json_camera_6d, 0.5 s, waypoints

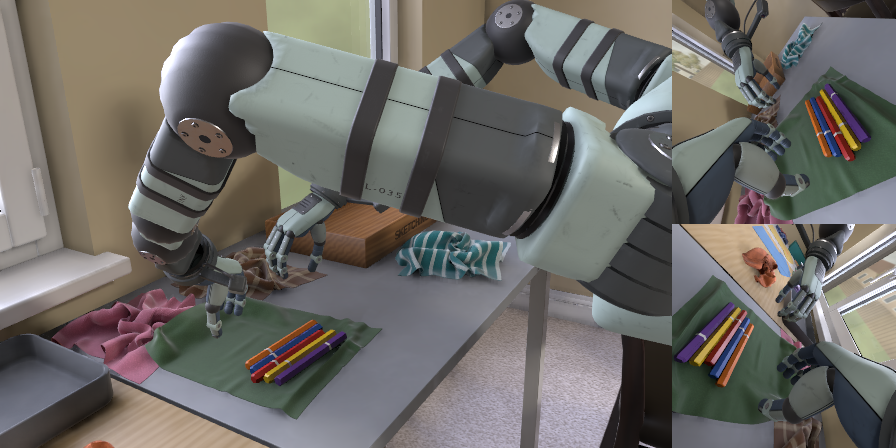R -60 69 990, -11 93 35, -82 11 -56, 40, tips 12 13 104, 17 66 105, 4 66 105, -11 66 102. L -147 126 848, -1 89 45, -30 42 -86, 39, tips 12 -14 105, 18 -65 105, 3 -66 105, -11 -66 102. Base. Camera 1223, -4 -94 -33
{"right": {"position": [-0.060, 0.069, 0.990], "rotation": [0.561, 0.351, -0.749, -0.820, 0.115, -0.561], "gripper": 0.040, "thumb": [0.012, 0.013, 0.104], "index": [0.017, 0.066, 0.105], "middle": [0.004, 0.066, 0.105], "ring": [-0.011, 0.066, 0.102]}, "left": {"position": [-0.147, 0.126, 0.848], "rotation": [0.954, 0.143, -0.263, -0.299, 0.423, -0.855], "gripper": 0.039, "thumb": [0.012, -0.014, 0.105], "index": [0.018, -0.065, 0.105], "middle": [0.003, -0.066, 0.105], "ring": [-0.011, -0.066, 0.102]}, "base": [0.000, 0.000, 0.000]}

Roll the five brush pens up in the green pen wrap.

{"right": {"position": [0.049, 0.127, 0.949], "rotation": [0.809, 0.172, -0.562, -0.588, 0.256, -0.767], "gripper": 0.041, "thumb": [0.012, 0.013, 0.104], "index": [0.017, 0.065, 0.105], "middle": [0.004, 0.066, 0.105], "ring": [-0.011, 0.066, 0.102]}, "left": {"position": [-0.037, 0.185, 0.796], "rotation": [0.876, 0.114, -0.468, -0.477, 0.346, -0.808], "gripper": 0.039, "thumb": [0.013, -0.013, 0.105], "index": [0.018, -0.065, 0.105], "middle": [0.003, -0.065, 0.105], "ring": [-0.010, -0.066, 0.102]}, "base": [0.000, 0.000, 0.000]}
